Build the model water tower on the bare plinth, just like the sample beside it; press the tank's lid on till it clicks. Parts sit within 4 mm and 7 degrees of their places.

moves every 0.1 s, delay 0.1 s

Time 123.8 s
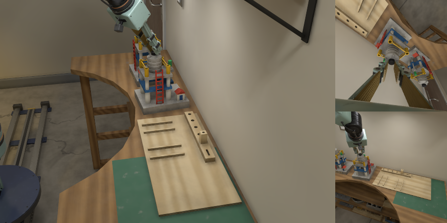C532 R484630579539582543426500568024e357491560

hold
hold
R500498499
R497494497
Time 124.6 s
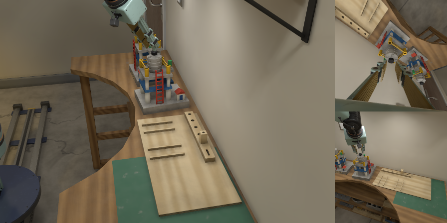C532 R480623575539582542426500568034e352489560

R461475490
R461482495
R466488498
R476493499
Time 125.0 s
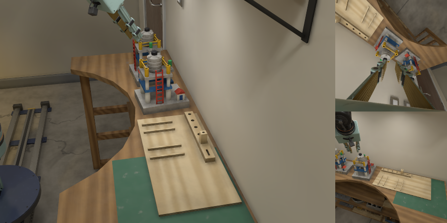C532 R463613571540582542427501568034e335481561

R486496500
R493498500
R496499500
hold
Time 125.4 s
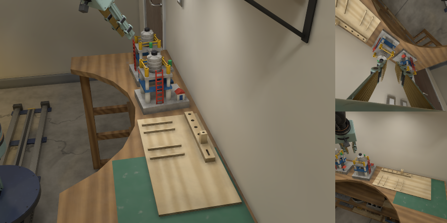C532 R457611571539582542427501568034e328478562

hold
hold
hold
hold
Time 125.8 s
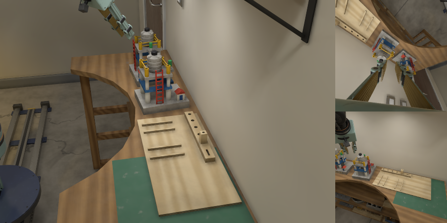C532 R457611571539582542426500568034e328478562

hold
hold
hold
hold
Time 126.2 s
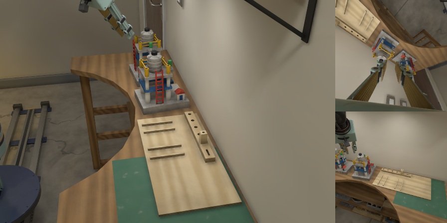C532 R457611571539582542426500568034e328478562

hold
hold
hold
hold
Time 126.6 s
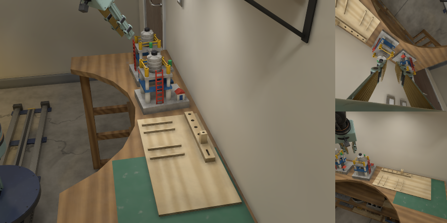C532 R457611571539582542426500568034e328478562

done
